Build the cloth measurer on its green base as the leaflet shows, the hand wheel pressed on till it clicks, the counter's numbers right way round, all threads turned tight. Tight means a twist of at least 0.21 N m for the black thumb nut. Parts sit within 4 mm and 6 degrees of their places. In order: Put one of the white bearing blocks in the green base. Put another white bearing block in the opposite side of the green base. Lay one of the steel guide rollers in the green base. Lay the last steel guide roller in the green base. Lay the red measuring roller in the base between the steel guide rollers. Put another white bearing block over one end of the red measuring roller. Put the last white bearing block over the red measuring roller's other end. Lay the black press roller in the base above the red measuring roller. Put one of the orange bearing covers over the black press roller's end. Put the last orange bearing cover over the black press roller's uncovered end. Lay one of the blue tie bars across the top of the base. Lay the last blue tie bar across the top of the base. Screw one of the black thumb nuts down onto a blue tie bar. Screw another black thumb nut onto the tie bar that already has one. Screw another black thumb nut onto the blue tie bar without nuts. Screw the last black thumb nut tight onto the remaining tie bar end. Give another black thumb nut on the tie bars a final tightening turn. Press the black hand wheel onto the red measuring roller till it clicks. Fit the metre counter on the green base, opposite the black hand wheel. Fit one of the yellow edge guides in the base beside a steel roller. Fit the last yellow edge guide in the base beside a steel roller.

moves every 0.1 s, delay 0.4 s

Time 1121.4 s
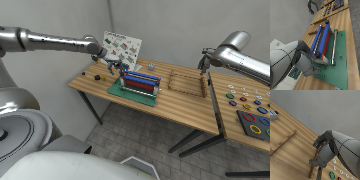C548 R604590373500600500536500593050t513518634i525584635m506584635r489584631e633552268 L466600380500600500406500467021t514477634i516428634m507453580r489457571e377524319

L494499484i501503500
L488500488
L485500495i501505499
L484500502i500508499
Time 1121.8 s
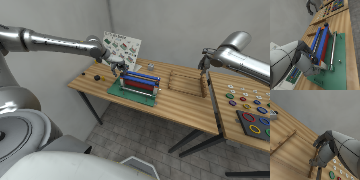C548 R604590373500600500536500593050t513518634i525584635m506584635r489584631e633552268 L470600374500600500406500467027t514478634i515417636m507453580r489457571e376524319

L485499510i500508499
L489499517i498508499
L496500521i496504499
L506501518i497497500
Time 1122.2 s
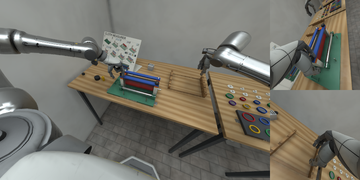C548 R604590373500600500536500593050t513518634i525584635m506584635r489584631e632553269 L464600371501600500405500468027t514478634i518417636m507453580r489457571e372523315

L513500512i497493501
L518499504i498491502
L519499495i498489502
L517499488i499491501
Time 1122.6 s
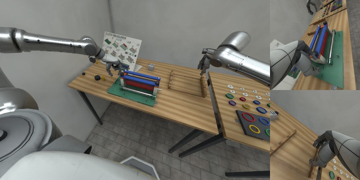C548 R604590373500600500536500593050t513518634i525584635m506584635r489584631e633553269 L463600378501600500405501467020t514478634i517430634m507453580r489457571e375524317

L511499482i500495500
L503499480i501499500e499496497
L494499484i501502500
L488499488i501505500
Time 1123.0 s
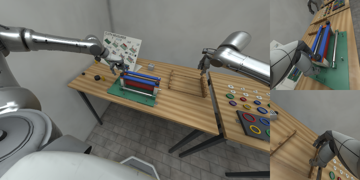C548 R604590373500600500536500593050t513518634i525584635m506584635r489584631e633552268 L469600378500600500406500467026t514477634i515418636m507453580r489457571e377525320

L485500495
L483500502i500507499
L485499510i499508499
L489500517i498509499
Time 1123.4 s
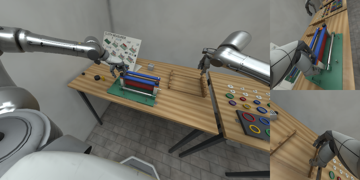C548 R604590373500600500536500593050t513518634i525584635m506584635r489584631e633552268 L468600372500600500406500467027t514478634i516415636m507453580r489457571e374523316

L496500521
L506501519i497497500
L513500512i497494500
L518499503i498491501
